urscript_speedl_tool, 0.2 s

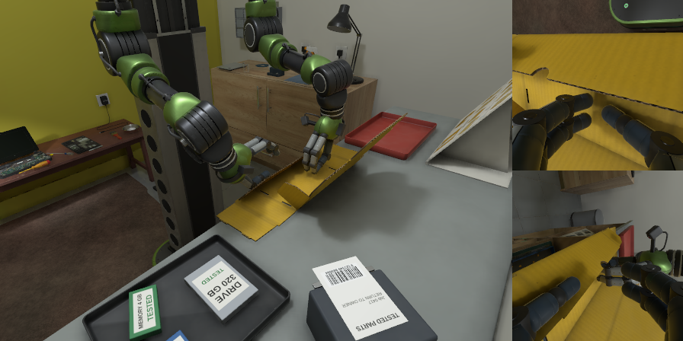R 19 362 630, 64 40 65, 28 -92 28, 42, tips 0 -27 145, 12 32 146, -12 32 146. L 146 410 689, -34 87 -36, 61 50 62, 9, tips 0 13 145, 12 -13 146, -12 -13 146. Base. Camera 435, -1 52 86, 100 3 0

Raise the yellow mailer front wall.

speedl(in_tool([-0.005, -0.007, 0.002, 0.00, 0.00, 0.00]), a=5) # right
rq_move(157) # right
set_thumb([0.000, -0.019, 0.003]) # right
set_index([0.000, 0.000, 0.000]) # right
set_middle([0.000, 0.000, 0.000]) # right
speedl(in_tool([0.000, 0.000, 0.000, 0.00, 0.00, 0.00]), a=5) # left
rq_move(190) # left
set_thumb([0.000, 0.000, 0.000]) # left
set_index([0.000, 0.000, 0.000]) # left
set_middle([0.000, 0.000, 0.000]) # left
set_base([0.000, 0.000, 0.00])
